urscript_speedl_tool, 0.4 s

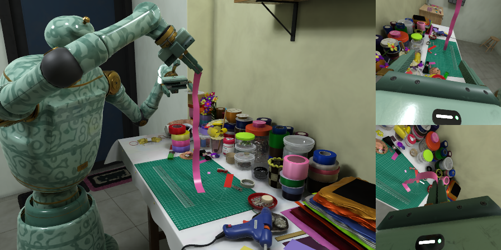R 30 108 944, 69 70 18, 71 -70 -2, 2. L -28 245 1269, 36 29 -89, -93 2 -36, 110. Camera 1252, 0 29 96, 100 0 0

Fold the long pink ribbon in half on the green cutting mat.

speedl(in_tool([0.106, -0.139, 0.103, 0.14, 0.05, 0.04]), a=5) # right
rq_move(255) # right
speedl(in_tool([0.000, 0.000, 0.000, 0.00, 0.00, 0.00]), a=5) # left
rq_move(0) # left
